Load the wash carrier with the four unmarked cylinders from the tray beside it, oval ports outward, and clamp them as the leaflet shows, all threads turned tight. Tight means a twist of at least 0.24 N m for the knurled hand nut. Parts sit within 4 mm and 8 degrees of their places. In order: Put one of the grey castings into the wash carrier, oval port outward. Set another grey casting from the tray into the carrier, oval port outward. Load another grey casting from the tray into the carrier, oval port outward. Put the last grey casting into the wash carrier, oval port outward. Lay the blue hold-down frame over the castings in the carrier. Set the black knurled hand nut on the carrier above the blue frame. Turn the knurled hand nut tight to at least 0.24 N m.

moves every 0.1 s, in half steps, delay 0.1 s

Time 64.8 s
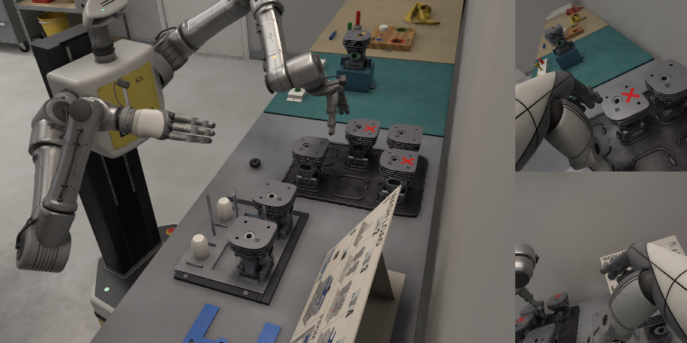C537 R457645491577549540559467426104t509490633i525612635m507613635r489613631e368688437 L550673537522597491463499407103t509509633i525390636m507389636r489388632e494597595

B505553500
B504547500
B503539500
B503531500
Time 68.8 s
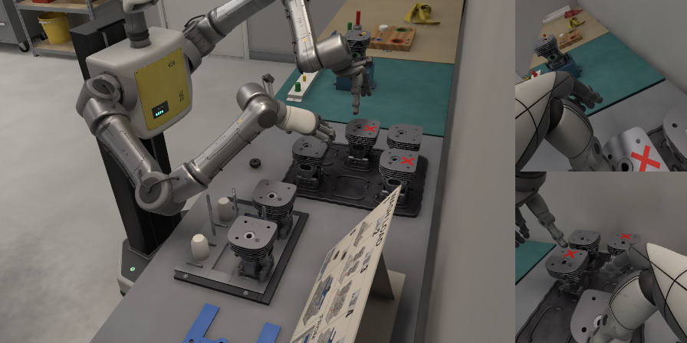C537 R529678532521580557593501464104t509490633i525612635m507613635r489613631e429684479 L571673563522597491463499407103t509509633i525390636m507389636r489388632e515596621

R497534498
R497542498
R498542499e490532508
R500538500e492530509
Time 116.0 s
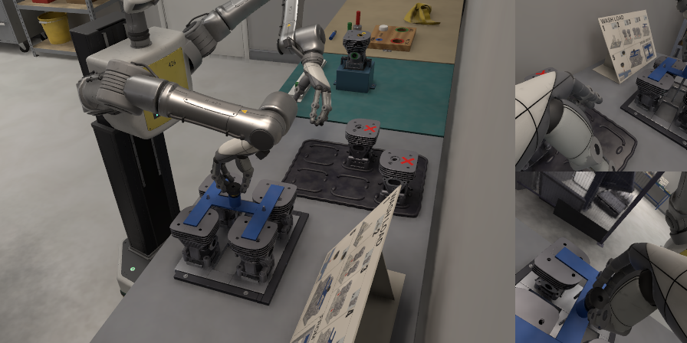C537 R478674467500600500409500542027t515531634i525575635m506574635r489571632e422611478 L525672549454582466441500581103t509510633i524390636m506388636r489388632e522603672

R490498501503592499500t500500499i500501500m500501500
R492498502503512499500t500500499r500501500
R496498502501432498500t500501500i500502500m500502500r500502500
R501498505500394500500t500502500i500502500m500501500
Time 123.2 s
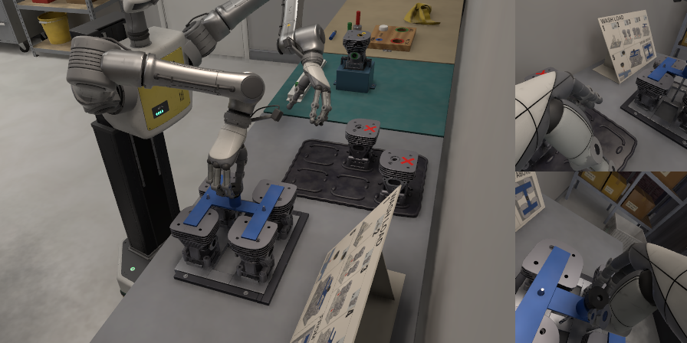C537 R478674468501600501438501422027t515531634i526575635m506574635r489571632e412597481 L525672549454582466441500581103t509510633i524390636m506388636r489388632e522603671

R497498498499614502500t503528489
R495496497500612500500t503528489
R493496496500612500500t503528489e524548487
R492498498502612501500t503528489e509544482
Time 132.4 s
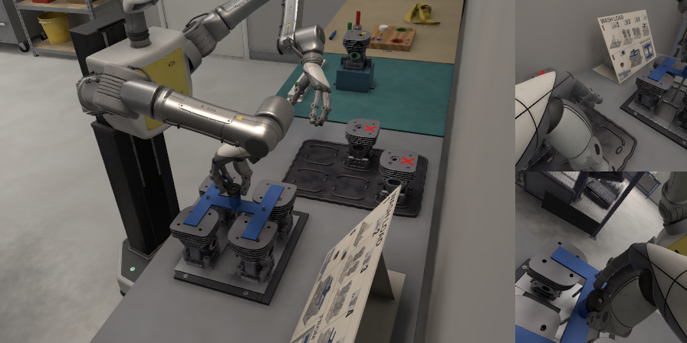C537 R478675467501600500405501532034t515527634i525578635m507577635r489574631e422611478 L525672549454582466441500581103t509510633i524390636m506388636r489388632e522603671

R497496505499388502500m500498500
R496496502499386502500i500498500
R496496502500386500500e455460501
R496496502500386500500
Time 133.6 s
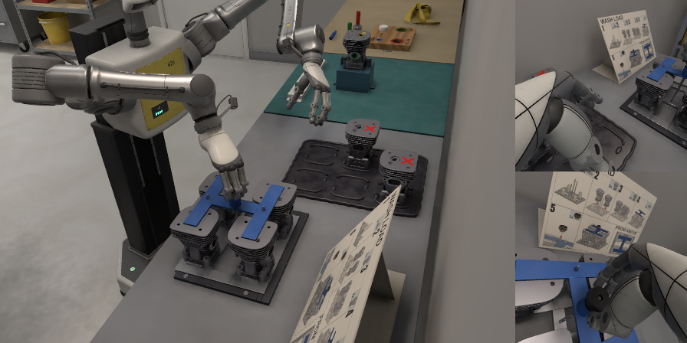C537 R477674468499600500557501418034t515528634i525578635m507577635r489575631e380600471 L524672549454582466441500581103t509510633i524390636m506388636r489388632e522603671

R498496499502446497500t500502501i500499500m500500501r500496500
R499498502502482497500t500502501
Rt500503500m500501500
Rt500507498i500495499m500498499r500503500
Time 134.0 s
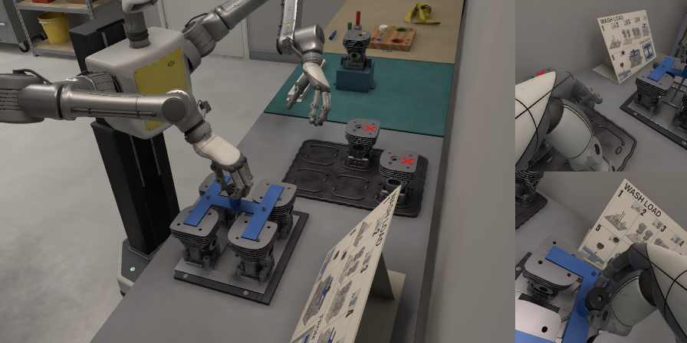C537 R477674468499600500587500451033t515529634i525578635m507578636r489570631e370607468 L524672549454582466441500581103t509510633i524390636m506388636r489388632e522603671

R499498502500512500500t501518494i499489498m500494498
R499498502500552500500t503528489i498483495m500491497
R500498504500590500500t503528489e574452524
R502496504497608501500t502528489i498482495m500491497r500499500
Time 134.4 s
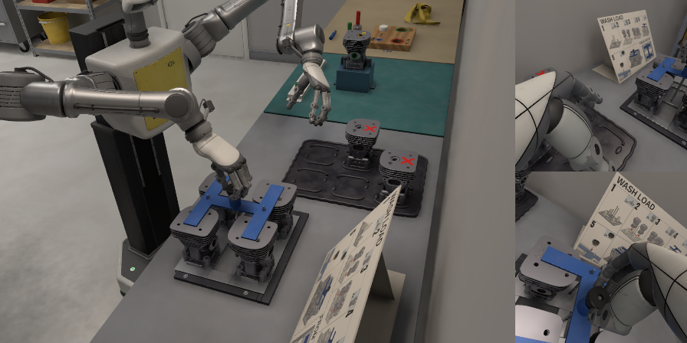C537 R477674468500600501578501437028t516532633i525577635m507577635r489572631e373605468 L524672549454582466441500581103t509510633i524390636m506388636r489388632e522603671

R502496501497612501500t502527490
R503496499497614501500t502527490e619470539
R501496498499612502500t502527490m499491498
R498496499498612503500t502528489
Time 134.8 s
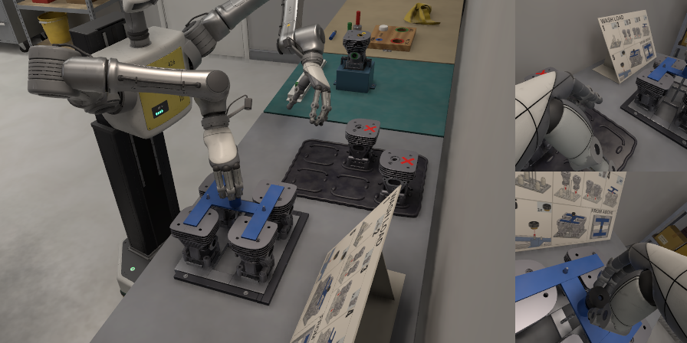C537 R477674468501600501508501400028t516532634i525576635m507576635r489572631e394596475 L525672549454582466441500581103t509510633i524390636m506388636r489388632e522603671

R498496499498614503500t502528489e603514531
R497498498499614502500t502528489
R497496498499612502500t502528489
R495496497501614503500t502529489e564544506
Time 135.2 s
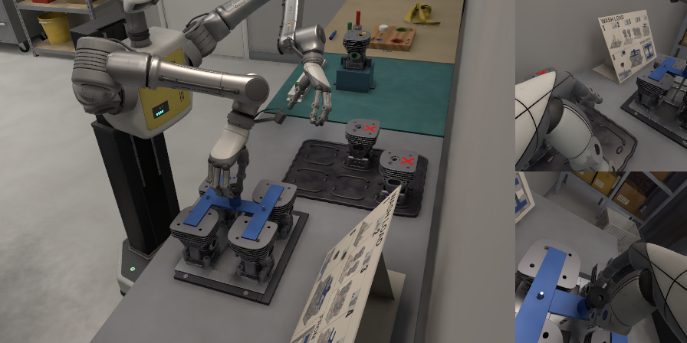C537 R478674468500600500439500421028t516532634i525576635m506576635r489571631e413598481 L525672549454582466441500581103t509510633i524390636m506388636r489388632e522603671

R495498497500614500500t502529489
R494498499500612500500t502529489i498484496
R491498499500612500500t502529489
R491498499502612501500t502529489e499544478
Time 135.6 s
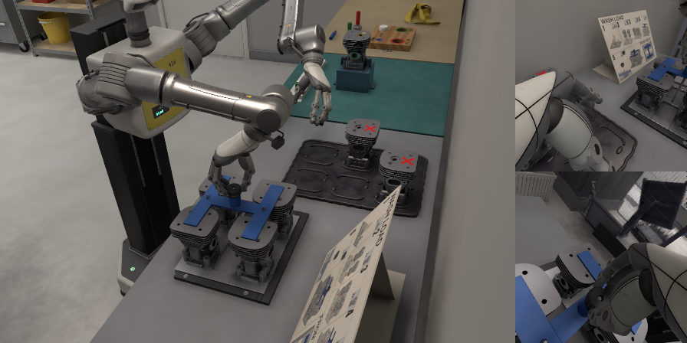C537 R479674467500600500400500503028t515531634i525575635m506575635r489571631e423607480 L525672549454582466441500581103t509510633i524390636m506388636r489388632e522603671

R491498499503612499500t501521493i499489497m500495498e481534473
R490496501501612498500t500507499i500497500m500499500
R492496502501592498500t500501500i500501500m500501500
R495498501503512499500t500501500i500502500r500501500
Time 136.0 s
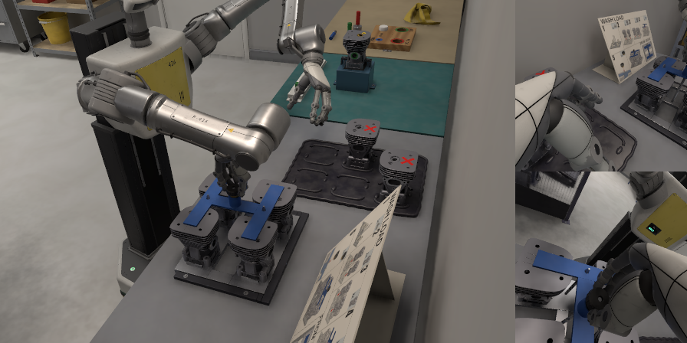C537 R478674467500600499434501575029t515529634i525574635m506574635r489571631e418613474 L525672549454582466441500581103t509510633i524390636m506388636r489388632e522603671

R496498502503432499500t500501499i500502500m500502500r500502500
R501498505502394501500i500502500m500502500e556490536
R502498508500388500500t500500499i500503500m500503500r500504500
R500496507500386500500i500502500m500502500r500503500
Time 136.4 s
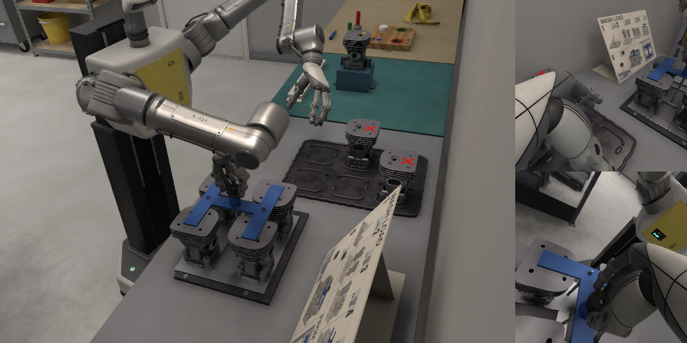C537 R477675467500600500417500555034t515527634i525577635m506577635r489573631e420613476 L524672549454582466441500581103t509510633i524390636m506388636r489388632e522603671

R497496505499386502500i500501500m500500499e509460528
R498496503499386502500i500498500m500499500
R498496503499386502500
R498496503500386500500
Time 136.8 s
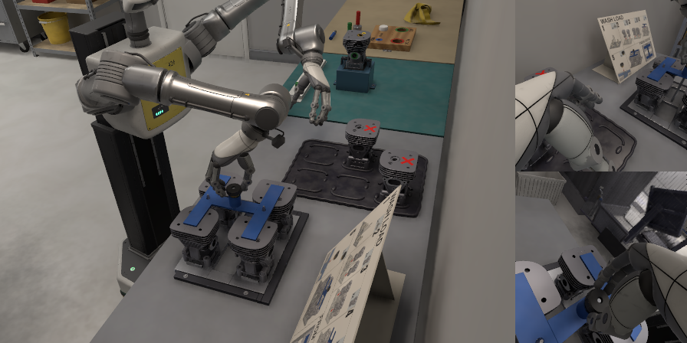C537 R478674467500600500403500475036t515526634i525578635m506578635r489576631e421604481 L524672549454582466441500581103t509510633i524390636m506388636r489388632e522603671

R496496502500386500500e445464495
R495498501500386500500t500499500r500501500
R495498504500386500500r500502500
R496498502501388498500t500497500r500502500e407496472
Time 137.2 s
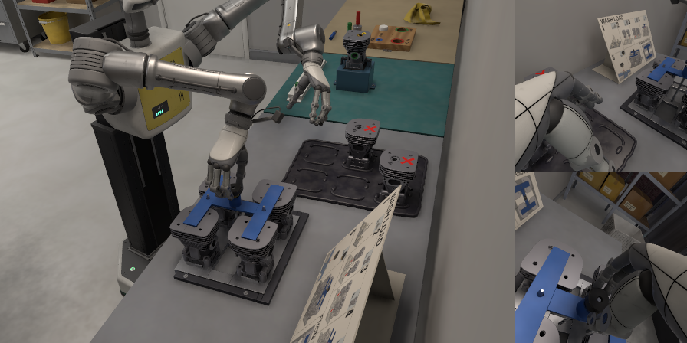C537 R478674468499600500445500416034t515527634i525577635m506578635r489576631e408597480 L524672549454582466441500581103t509510633i524390636m506388636r489388632e522603671

R496496502501388498500
R495496501501388498500
R495498501501386498500t500501500i500501500m501498500r500497500
R495498501501390498500t501505501m501496500r500495500e403544467
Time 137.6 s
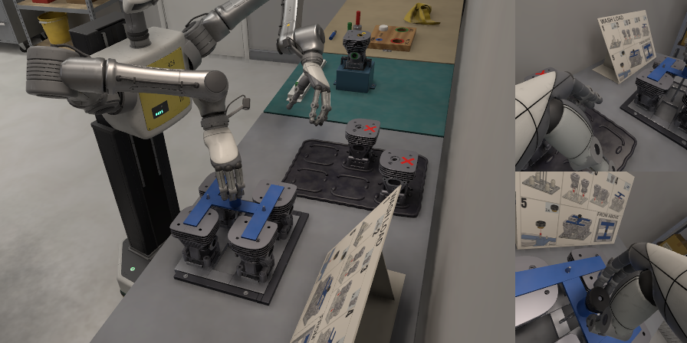C537 R477674468499600500535501406038t514524634i525578635m506578635r489578631e387598473 L524672549454582466441500581103t509510633i524390636m506388636r489388632e522603671

R496498500501398498500t501508501m501500500r500495500
R498496499500436496500t500502500i500497500m500499500
R499496502500476496500t500509497i499492499m500497499
Rt501519493i499486497m500493498
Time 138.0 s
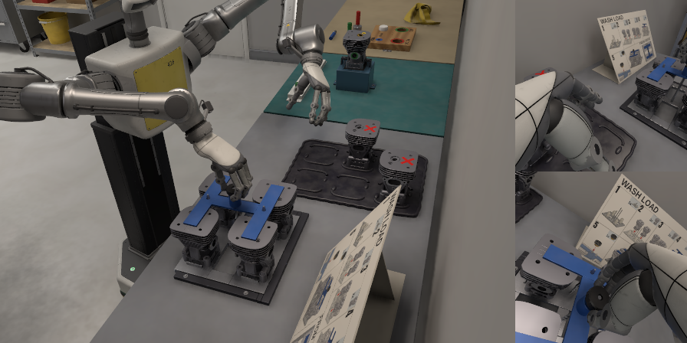C537 R477674467499600499586500449032t515529634i525579635m507577635r489573631e371607468 L524672549454582466441500581103t509510633i524390636m506388636r489388632e522603671

Rt501521493i499486497
R498496503501504498500t502526490i498483495m500491497
R500496504501522498500t502526490i498482495
R500496504500542500500t502529489i498479494m499487496r500498500
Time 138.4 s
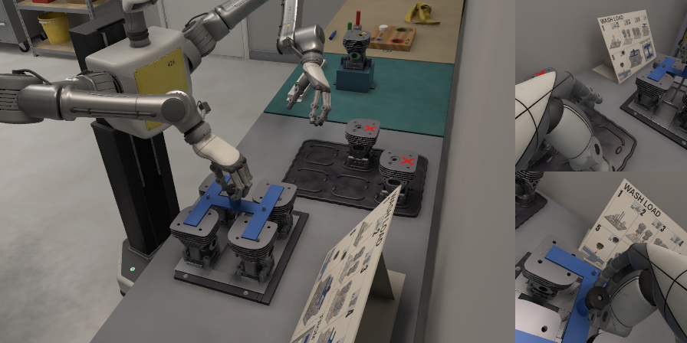C537 R477675467500600500586500450028t516532633i525576635m507576635r489573631e370607467 L524672549454582466441500581103t509510633i524390636m506388636r489388632e522603671

R501496503500552500500t502529489i498478494r500496500e546470516
R501496503500554500500t502529489
R500496504499554502500t502530489
R501496503499554502500t502530489
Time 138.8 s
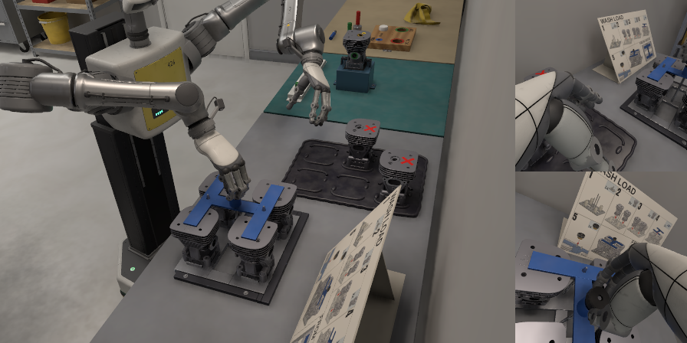C537 R477674468501600500564500423027t516532633i526575635m506574635r489569631e377602470 L524672549454582466441500581103t509510633i524390636m506388636r489388632e522603671

R501496503499554502500t502530489
R501496503499554502500t502530488
R499498502499554502500t502530488m501490497e564482522
R499498502499554502500t502530488
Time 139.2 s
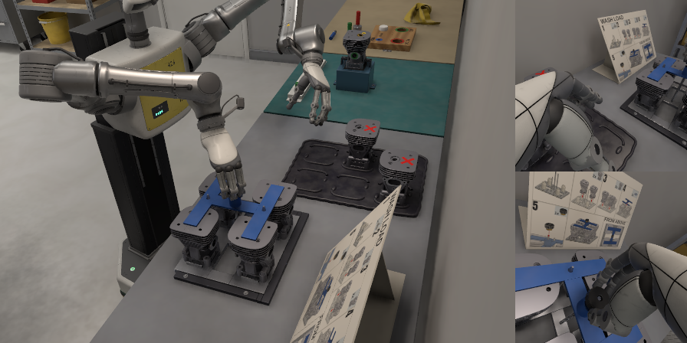C537 R477674468500600500529500404027t515531633i526575635m506574635r489569631e388598473 L524672549454582466441500581103t509510633i524390636m506388636r489388632e522603671

R499496502499554502500t502530488
R499498502499554502500t502530488
R500498500500554500500t502530488
R500496500500554500500t502530488
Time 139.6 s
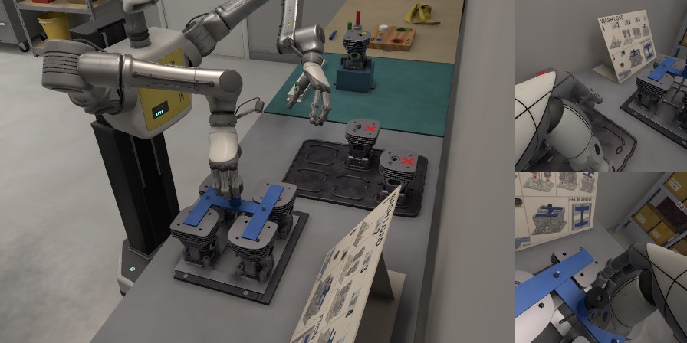C537 R477674468500600500489500401027t515531633i527575635m507574635r489569631e399596477 L525672549454582466441500581103t509510633i524390636m506388636r489388632e522603671

R499498502499552502500t503531488
R498498499499552502500t503531488
R498496499500554500500t503530488e546508513
R498498499500554500500t503531488
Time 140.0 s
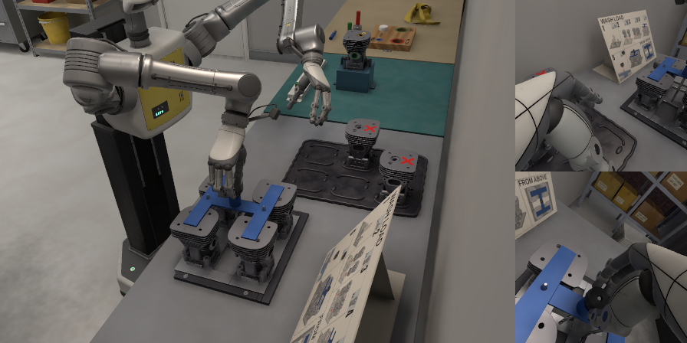C537 R478674468500600500452500412027t515531633i527574635m507574635r489569631e409597480 L525672549454582466441500581103t509510633i524390636m506388636r489388632e522603671

R498498499500552500500t503531488
R497498498500552500500t503531488
R497498498500552500500t503531488
R497498498500554500500t503531488
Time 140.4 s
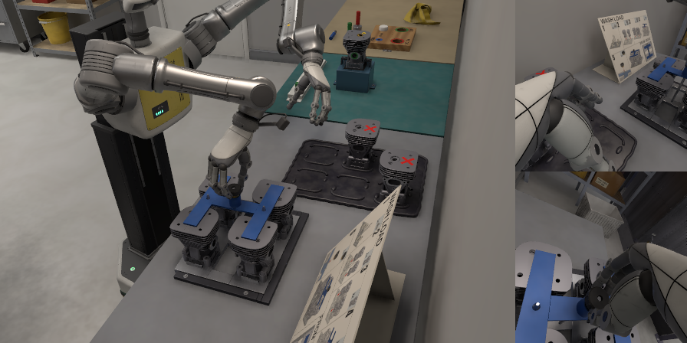C537 R478674468500600500424500434027t515531633i526574635m507574635r489569631e416600481 L525672549454582466441500581103t509510633i524390636m506388636r489388632e522603671

R497498498500554500500t503531488
R496498500500552500500t503531488
R494498499500552500500t503531488
R494498499500554500500t503531488
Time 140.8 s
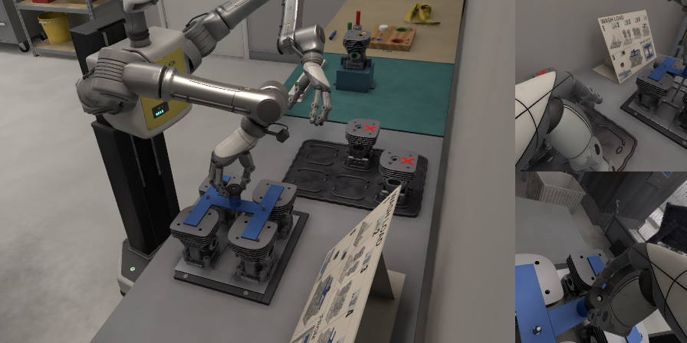C537 R478674468500600500403500474027t515531634i526574635m507574635r489569631e421604481 L525672549454582466441500581103t509510633i524390636m506388636r489388632e522603671

R494496499500554500500t503531488e515522498
R494498499500554500500t503531488
R494498499500552500500t503531488
R494496499500552500500t503531488
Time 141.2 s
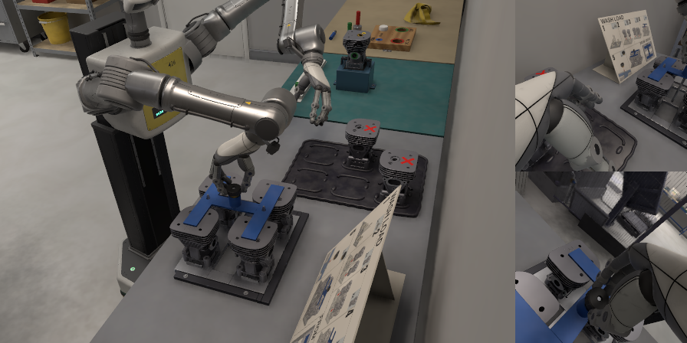C537 R478675468499600500401499514027t515531634i526574635m507573635r489569631e423609480 L525672549454582466441500581103t509510633i524390636m506388636r489388632e522603671

R493498500501554498500t503531487
R491498499501554498500t503531487
R491496499500554500500t503532488
R493498500500554500500t504532488
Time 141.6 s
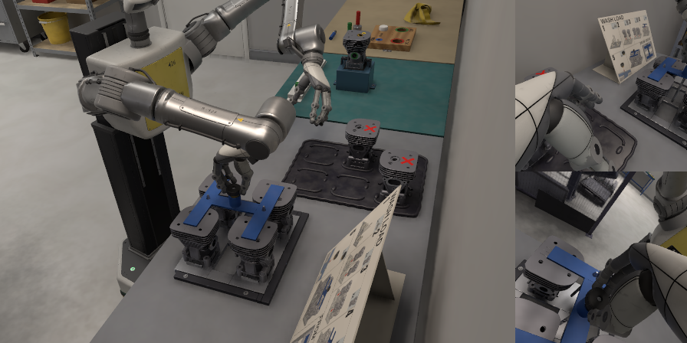C537 R478675467500600500414500551027t515530634i526573635m507573635r489569631e422613477 L525672549454582466441500581103t509510633i524390636m506388636r489388632e522603671

R493498500501554498500t504533488i496482494e483510485
R493496500501550498500t504533488
R495496501501532498500t504533488
Rt504533487
